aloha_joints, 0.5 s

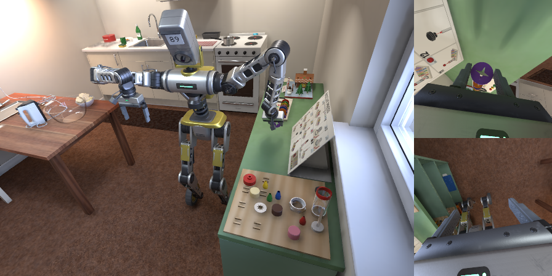R joints 117 44 -91 111 -66 99 -111, 373 -155 306, 0 0 -100, 0 -100 0, 110. L joints -23 134 -74 142 -121 28 -140, -43 464 84, -54 18 -82, -12 -98 -14, 50. Torso joints 427. Base. Camera 1116 524 831, -74 -33 -59, -33 94 -10
[-0.394, 2.338, -1.290, 2.471, -2.105, 0.493, -2.442, 0.46, 2.034, 0.763, -1.593, 1.941, -1.147, 1.723, -1.934, 1.00, 0.427, 0.000, 0.000, 0.000]

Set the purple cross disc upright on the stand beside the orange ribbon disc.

[-0.552, 2.118, -1.493, 2.304, -2.147, 0.455, -2.532, 0.44, 2.034, 0.763, -1.593, 1.941, -1.147, 1.723, -1.933, 1.00, 0.427, 0.000, 0.000, 0.000]
